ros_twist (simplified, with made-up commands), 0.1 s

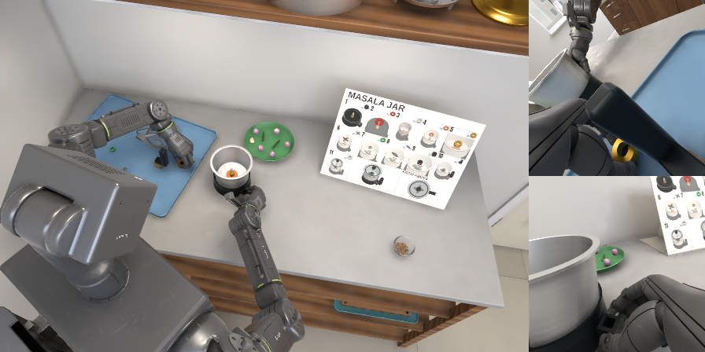R 524 131 24, 18 68 -71, 97 -25 0, 16, tips 13 24 104, 20 52 105, 5 52 105, -8 36 47, -18 35 43. L 483 377 19, 0 0 -100, -7 100 0, 27, tips 13 -19 104, 20 -59 105, 5 -59 105, -8 -34 55, -18 -33 50. Base. Camera 43 -269 1082, 45 31 -83, 62 -78 5

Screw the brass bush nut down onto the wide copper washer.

right_twist: {linear: {x: 0.000, y: 0.000, z: 0.000}, angular: {x: 0.00, y: 0.00, z: 0.00}}
right_gripper: {position: 0.001}
right_thumb: {thumb_x: 0.000, thumb_y: 0.000, thumb_z: 0.000}
right_index: {index_x: 0.000, index_y: 0.000, index_z: 0.000}
right_middle: {middle_x: 0.000, middle_y: 0.000, middle_z: 0.000}
right_ring: {ring_x: 0.000, ring_y: 0.000, ring_z: 0.000}
right_little: {little_x: 0.000, little_y: 0.000, little_z: 0.000}
left_twist: {linear: {x: 0.000, y: 0.000, z: 0.000}, angular: {x: 0.00, y: 0.00, z: 0.00}}
left_gripper: {position: 0.012}
left_thumb: {thumb_x: 0.000, thumb_y: 0.000, thumb_z: 0.000}
left_index: {index_x: 0.000, index_y: 0.000, index_z: 0.000}
left_middle: {middle_x: 0.000, middle_y: 0.000, middle_z: 0.000}
left_ring: {ring_x: 0.000, ring_y: 0.000, ring_z: -0.015}
left_little: {little_x: 0.009, little_y: 0.000, little_z: -0.016}
cmd_vel: {linear: {x: 0.000, y: 0.000}, angular: {z: 0.00}}
